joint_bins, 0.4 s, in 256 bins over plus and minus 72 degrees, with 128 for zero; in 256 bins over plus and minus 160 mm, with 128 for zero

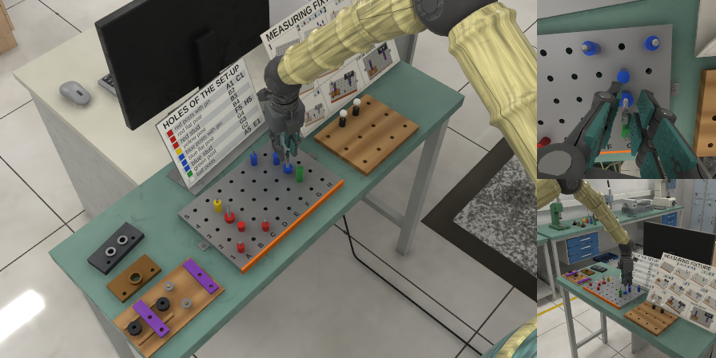R joints 119 10 7 82 -18 -39 25, 862 -265 102, 0 0 -100, -27 -96 0, 20. Torso joints 767. Camera 136 357 1212, 48 -38 -79, -64 -77 -3

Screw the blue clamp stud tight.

125 140 146 129 98 122 59 47 127
